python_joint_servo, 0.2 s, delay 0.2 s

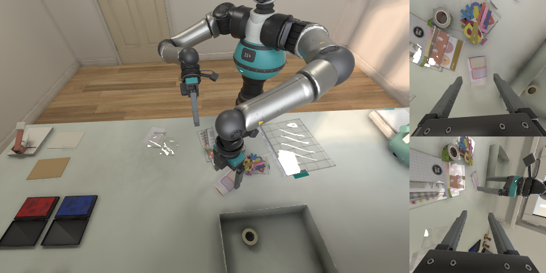R joints 66 34 -67 118 -129 58 -58, 458 70 148, 52 63 -58, 37 44 82, 50. L joints 105 38 -121 70 109 -75 21, 506 247 59, -1 0 -100, 9 100 0, 74. Torso joints 100. Camera 747 420 584, -45 -49 -75, -70 72 -5
right.servo_j([1.158, 0.602, -1.174, 2.060, -2.258, 1.008, -1.021])
right.gripper.move(0.050)
left.servo_j([1.830, 0.656, -2.113, 1.213, 1.908, -1.302, 0.360])
left.gripper.move(0.074)
torso.move(0.100)

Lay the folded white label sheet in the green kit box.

right.servo_j([1.158, 0.603, -1.174, 2.057, -2.257, 1.005, -1.023])
left.servo_j([1.850, 0.756, -2.152, 1.432, 1.757, -1.116, 0.601])
left.gripper.move(0.071)
